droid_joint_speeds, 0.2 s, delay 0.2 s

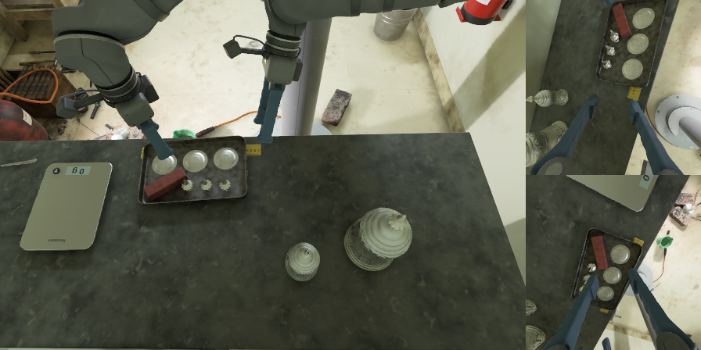R joints 121 -20 122 109 43 76 -30, 451 -424 1000, -3 0 -100, -91 -42 2, 60. L joints 98 -2 -99 104 -137 83 -6, 444 -197 983, 38 -29 -88, -92 1 -40, 60. Camera 828 -228 1523, -44 2 -90, 14 99 -4

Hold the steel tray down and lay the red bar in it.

done
